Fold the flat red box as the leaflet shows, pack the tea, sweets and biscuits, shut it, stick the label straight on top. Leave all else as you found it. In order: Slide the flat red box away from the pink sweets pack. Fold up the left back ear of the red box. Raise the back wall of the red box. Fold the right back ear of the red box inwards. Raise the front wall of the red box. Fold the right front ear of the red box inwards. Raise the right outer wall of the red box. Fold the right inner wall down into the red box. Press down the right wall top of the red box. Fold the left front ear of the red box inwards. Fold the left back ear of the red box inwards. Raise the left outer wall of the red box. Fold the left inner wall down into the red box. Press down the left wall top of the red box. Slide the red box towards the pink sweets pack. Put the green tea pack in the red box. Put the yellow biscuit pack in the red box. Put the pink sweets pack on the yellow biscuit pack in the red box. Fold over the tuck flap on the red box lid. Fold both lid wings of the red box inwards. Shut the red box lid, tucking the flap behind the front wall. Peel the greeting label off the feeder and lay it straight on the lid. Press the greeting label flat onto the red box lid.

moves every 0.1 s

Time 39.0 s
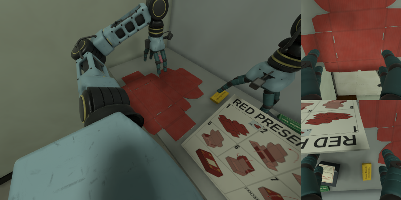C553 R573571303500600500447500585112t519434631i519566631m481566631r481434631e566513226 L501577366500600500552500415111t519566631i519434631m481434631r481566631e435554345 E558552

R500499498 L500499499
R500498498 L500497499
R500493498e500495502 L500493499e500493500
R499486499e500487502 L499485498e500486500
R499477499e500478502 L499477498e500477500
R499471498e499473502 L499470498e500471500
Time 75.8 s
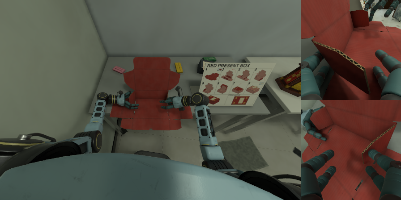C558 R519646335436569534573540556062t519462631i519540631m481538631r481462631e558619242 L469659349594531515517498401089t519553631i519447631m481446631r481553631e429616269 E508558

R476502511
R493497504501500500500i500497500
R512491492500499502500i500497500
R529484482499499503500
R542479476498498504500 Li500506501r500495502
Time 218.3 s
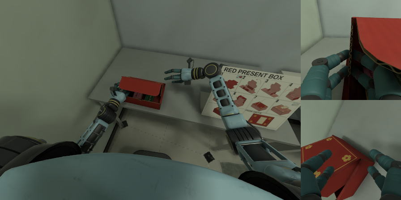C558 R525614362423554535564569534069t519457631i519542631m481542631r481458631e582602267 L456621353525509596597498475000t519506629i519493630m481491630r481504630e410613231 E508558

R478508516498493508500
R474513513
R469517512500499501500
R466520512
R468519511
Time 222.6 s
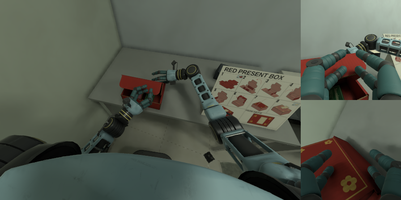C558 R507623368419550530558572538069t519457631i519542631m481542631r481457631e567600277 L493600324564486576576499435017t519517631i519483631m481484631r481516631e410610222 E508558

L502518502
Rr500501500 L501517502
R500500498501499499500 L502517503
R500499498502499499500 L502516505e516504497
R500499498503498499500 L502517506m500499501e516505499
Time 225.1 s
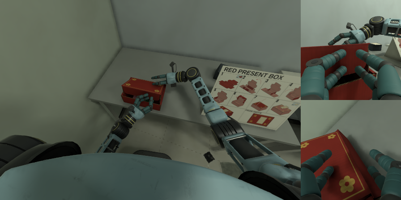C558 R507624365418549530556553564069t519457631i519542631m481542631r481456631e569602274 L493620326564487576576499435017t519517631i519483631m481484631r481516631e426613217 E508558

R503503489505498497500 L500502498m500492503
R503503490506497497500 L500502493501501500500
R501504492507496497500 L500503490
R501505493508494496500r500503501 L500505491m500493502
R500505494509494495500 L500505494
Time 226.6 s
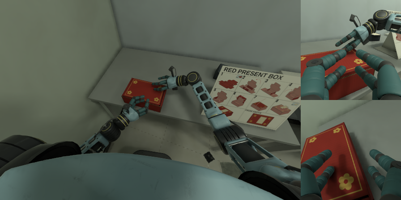C558 R508626360419550531550530581069t519457631i519542631m481542631r481458631e572605269 L487617322566508575575499434016t519517631i519484631m481483632r481516631e401605224 E508558

L482488517480500518500e427451598
L483491516481500518500e450450585
L485492517482499517500
Rr500502499 L490497519486499513500
L497503525
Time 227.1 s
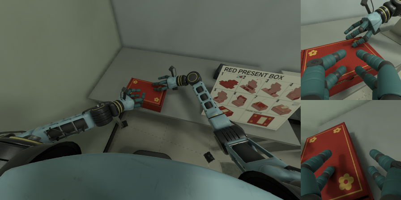C558 R508626360419550531550530581069t519457631i519542631m481542631r481458631e573605269 L482614329560540569576500435016t519517631i519484631m481483632r481516631e380588257 E508558

L504510526
Rr500501500 L506513522
L505515514
L503516506
Rr500501501 L501517501
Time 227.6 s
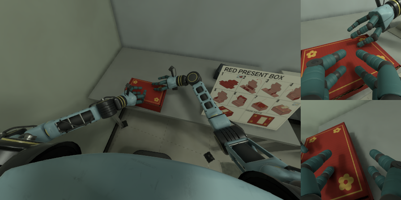C558 R508626360419550531550530581069t519457631i519542631m481542631r481458630e572605269 L483620337560542568576499435016t519517631i519484631m481483632r481516631e383591262 E508558

L500517499
L500515498
hold
R500499501500500500500t500498500i500502500m500502500r500498500
R500498502497502501500
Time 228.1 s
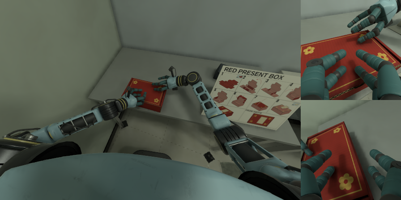C558 R508626360419550531550530581070t519456631i519543631m481543631r481458631e572605269 L483624337560542569576500434016t519517631i519484631m481483631r481516631e385594260 E508558

R500497504495503502500t500497500i500503500m500503500r500496500 L501497499
R500496505494504503500 L500491499m500501500
R502495503495504502500i500502500m500502500 L500483499m500501499e495490509
R506494500 L500478499e494488510
R512492496498501501500 L501480499e495489509
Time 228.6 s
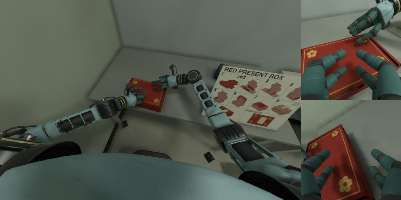C558 R509625361420550531553536577075t519454631i519546631m481545631r481455631e572604270 L483619336559542568576500435016t519517631i519484631m481484631r481516631e383591262 E508558

R518488493 L501487499e498494505
R523486491 Lm500499501e499497503
R525484490
R521487491
R513491493
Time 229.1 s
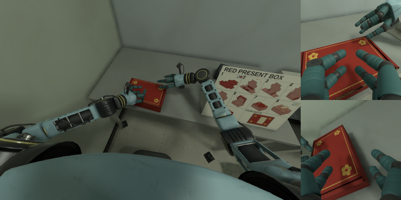C558 R517620358419550531553537577075t519454631i519546631m481546631r481454631e578604267 L483617337560542568576499435016t519517631i519484631m481483631r481516631e383590263 E508558

hold
hold
hold
R501494493502499498500t500501500i500499500m500499500 L494498509503499506500
R501490486504498496500t500506500i500492500m500491500r500508500 L488498519507497512500r500501500
R501486481505496495500t500505500i500495500m500496500r500504500e514498492 L482498527509496518500
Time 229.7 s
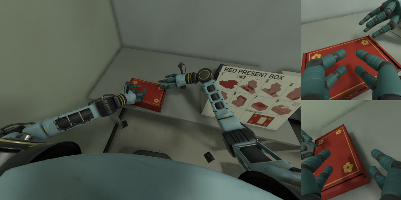C558 R518619357419551531552536577074t519455631i519545631m481545631r481455631e580604265 L482617338558543569576503435016t519517631i519484631m481483632r481516631e383589264 E508558

R501486480505495495500t500505500i500495500m500495500r500504500 L479499529510496521500t500501500i500499500m500499500
R502486481504495495500t500504500i500495500m500494500r500505500 L478500529510496523500
R502487482504495495500t500511499i500484498m500483498r500516498 L477500528510496524500r500501500
R502487483504494496500t500503500i500497500m500497500r500504500 L477500528510496524500i500499500
R502488483504494496500t500509499i500488498m500488498r500511498 L475498528510496523500t500501500i500499500r500501500
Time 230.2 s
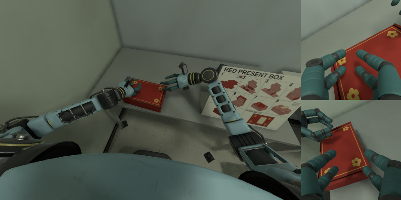C558 R519613349422555529550526583049t519466631i519532631m481531630r481468631e585603262 L472617351539547579573537442018t519517631i519483631m481482632r481517631e384589270 E508558

R502488484505494496500t500500501i500502501m500503501r500499501 L473496529510496523500i500499500
R502488484505495495500i500500501m500500501r500501500 L472493530511496522500i500499500m500499500r500501500
R502488484505495495500t500500501i500502501 L471490530511496523500i500499500
R501488484504495495500t500501500 L470488530511495523500t500501500i500499500m500499500r500501500
R501488484504495496500t500508498i500489498m500489498r500511498 L469488530510495523500i500499500
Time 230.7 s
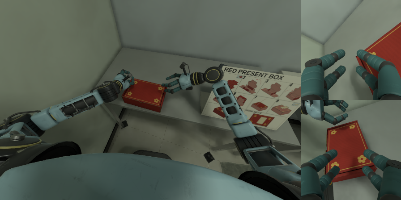C558 R519609342424558528545517588047t519468631i519531631m481531631r481469631e589602260 L460615364519544587559566453021t519519631i519482631m481482632r481518631e386588274 E508558

R501488484504495495500t500505500i500495500m500495500r500505500 L469488531509495523500i500499500m500499500r500501500
R501488484504495495500t500502500i500497500m500497500r500502500 L468489532508496523500e503494513
R502488485505495495500t500508498i500488497m500488497r500511497 L467491533507496524500t500501500i500499500m500499500r500501500e504494514
R501489485505495495500t500504500i500498500m500498500r500502500 L467492534507496523500e505495514
R501489485505494495500t500507499i500490498m500490498r500509498 L470494533506496521500e507497513
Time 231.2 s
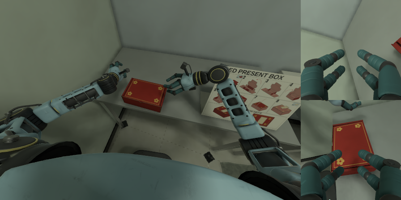C558 R520604336426562526540509591027t519477630i519520630m481520630r481479629e592601259 L447610378501537593536587465023t519520631i519480631m481481632r481519631e387585279 E508558

R501489484504494495500t500502501i500501501m500501501r500500502 L479495524504497515500
R502488484504494495500t500505499i500492498m500492498r500508499
R502488484504495495500t500502501i500500502m500501502r500500502 L496498503
R502488484505495495500t500505499i500492498m500492498r500508498
R501488484505495495500t500502501i500500501m500500501r500500501 L500499499501500500500
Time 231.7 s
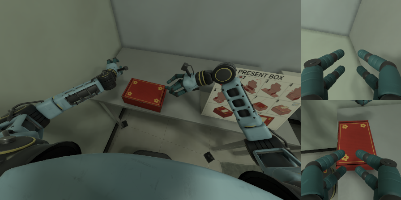C558 R520600330429566525533500594017t519482630i519516630m481516630r481484630e595599258 L441610384494534594525592469023t519520631i519480631m481480632r481520632e388585281 E508558

R501490485505495496500t500506498i500491497m500491497r500509497
R501493490503496497500t500513494i500480491m500481491r500520491
R501496494t500503499i500497499m500497499r500504499
R500498497t500495503i500509504m500508504r500492504
Ri500512505r500490504
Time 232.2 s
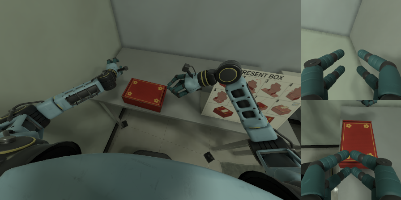C558 R521597327430567525529495596000t519490628i519506627m481508627r481493628e596597258 L441610384494533594525592469023t519520631i519480631m481480632r481520632e388585281 E508558

Rm500507503
hold
B501500498
B503502492
B505503482
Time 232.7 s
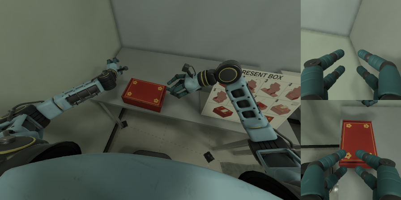C558 R520597327430567524528495596015t519484631i519516631m481516631r481484631e596597259 L441609385494533594525592469023t519520631i519480631m481480632r481520632e388585281 E508558

B508505472
B511506462
B515508454
B517510445
B519511438
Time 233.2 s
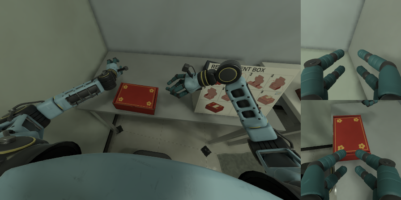C558 R520597327430567524528495596015t519484631i519516631m481516631r481484631e596597259 L441610385494533594525592469023t519520631i519480631m481480632r481520632e388585281 E508558

B521511431
L500499498 B524512426
B525513421
B526514418
B526514416
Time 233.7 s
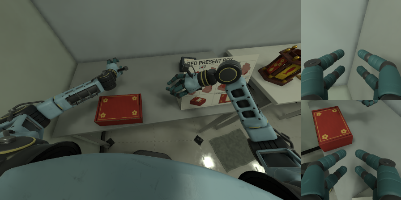C558 R521597327430568524528495596015t519484631i519516631m481516631r481484631e596597258 L441610384494533594525592469023t519520631i519480631m481480632r481520632e388585281 E508558

B527514414
B527513414
B527513415
B526513418
B525513421
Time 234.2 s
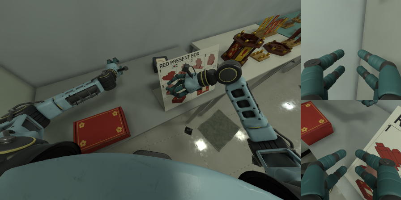C558 R520597327430568524528495596015t519484631i519516631m481516631r481484631e596597258 L441610384494533594525592469023t519520631i519480631m481480632r481520632e388585281 E508558

B523512426
B521511431
B519511438
B517510445
B514508453
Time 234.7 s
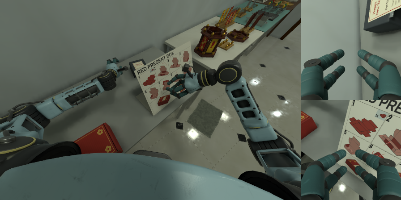C558 R520597327430567524528495596015t519484631i519516631m481516631r481484631e597597257 L441610384494533594525592469023t519520631i519480631m481480632r481520632e389585283 E508558

B512506462
B509505471
B506503481
B502502491
hold
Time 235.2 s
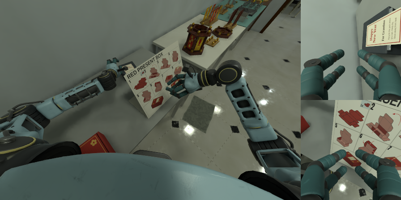C558 R520597326430568524528495596015t519484631i519516631m481516631r481484631e596597258 L441610384494533594525592469023t519520631i519480631m481480632r481520632e388585280 E508558

hold
hold
hold
L498512492504500503500
L497525483508500506500
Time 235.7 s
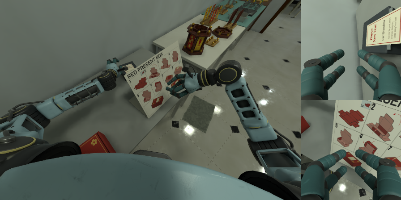C558 R520597327430568524528495596015t519484631i519516631m481516631r481484631e596597258 L441610384494532594524592470023t519520631i519480631m481480632r481520632e388585280 E508558

L500541475510500510500
L506550475510499512500
L512549481510498512500
L517541490511497511500e528530500
L521527501511497510500
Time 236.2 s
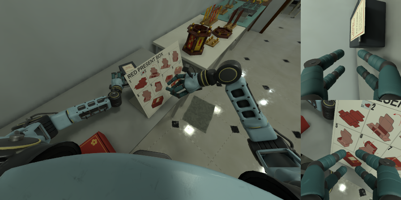C558 R520597327430568524528495596015t519484631i519516631m481516631r481484631e596597258 L443628377488518598511598484024t519520631i519480631m481480632r481520631e393596275 E508558

L524515509511497508500
L519506510508498505500
hold
hold
hold
